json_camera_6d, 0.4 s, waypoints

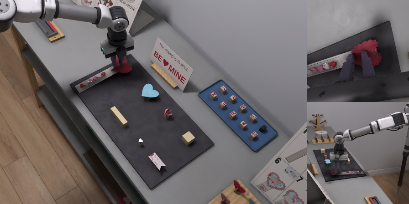R -137 -151 1295, -9 54 84, 88 -36 32, 17. Base. Camera 1040, 9 -56 -82
{"arm": {"position": [-0.137, -0.151, 1.295], "rotation": [-0.473, -0.764, 0.440, 0.877, -0.359, 0.319], "gripper": 0.017}, "base": [0.000, 0.000, 0.000]}

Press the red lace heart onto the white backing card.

{"arm": {"position": [-0.123, -0.158, 1.266], "rotation": [-0.244, -0.890, 0.386, 0.970, -0.213, 0.120], "gripper": 0.044}, "base": [0.000, 0.000, 0.000]}
